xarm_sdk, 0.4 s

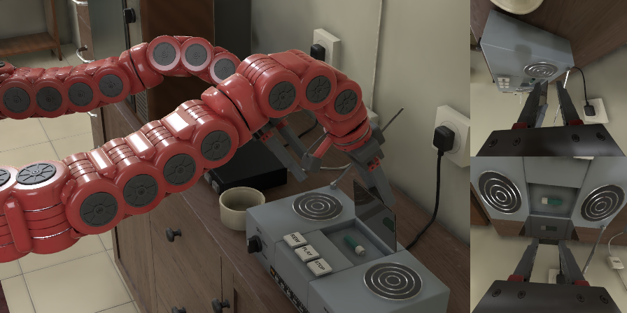R 818 -260 174, 47 0 -88, 0 100 0, 40. L 769 -104 143, 37 -65 -66, 87 50 0, 31. Camera 180 -1065 839, 36 78 -51, 90 -43 -1
right.set_servo_cartesian([817.9, -260.4, 174.2, -179.9, 27.8, -179.9])
right.set_gripper_position(424)
left.set_servo_cartesian([769.0, -103.6, 142.6, -179.7, 48.7, 120.2])
left.set_gripper_position(329)

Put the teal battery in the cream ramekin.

right.set_servo_cartesian([818.5, -260.1, 173.8, -179.8, 28.0, -179.8])
right.set_gripper_position(400)
left.set_servo_cartesian([764.0, -191.4, 124.5, -179.7, 47.1, 119.1])
